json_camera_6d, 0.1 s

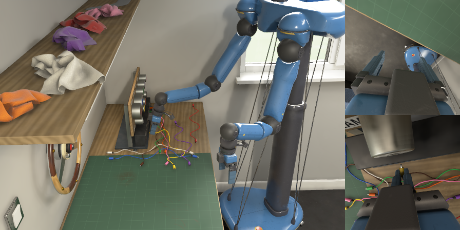R -117 98 2024, -24 85 47, 0 -48 88, 11. L 244 265 1538, 3 88 48, -27 -45 85, 94. Base. Camera 1958, -3 -88 -48
{"right": {"position": [-0.117, 0.098, 2.024], "rotation": [-0.970, -0.214, -0.115, 0.002, -0.483, 0.876], "gripper": 0.011}, "left": {"position": [0.244, 0.265, 1.538], "rotation": [-0.963, 0.155, -0.218, -0.266, -0.454, 0.850], "gripper": 0.094}, "base": [0.000, 0.000, 0.000]}

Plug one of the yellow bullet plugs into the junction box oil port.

{"right": {"position": [-0.117, 0.098, 2.024], "rotation": [-0.970, -0.213, -0.114, 0.003, -0.483, 0.876], "gripper": 0.000}, "left": {"position": [0.244, 0.265, 1.538], "rotation": [-0.963, 0.155, -0.219, -0.266, -0.454, 0.850], "gripper": 0.094}, "base": [0.000, 0.000, 0.000]}
